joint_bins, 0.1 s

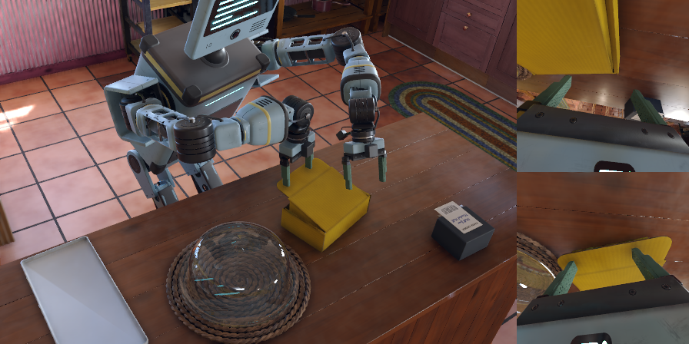R joints 135 17 -96 98 99 -85 78, 488 -18 129, 12 2 -99, -4 100 1, 100. L joints 140 25 -114 84 100 -54 35, 652 96 127, 40 -23 -89, 39 92 -7, 108. Torso joints 395. Base. Camera 1181 -1027 1104, -50 60 -63, 74 67 5

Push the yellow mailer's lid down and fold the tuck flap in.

126 127 128 127 129 128 127 232 121 115 135 107 140 114 111 251 128 128 128 128
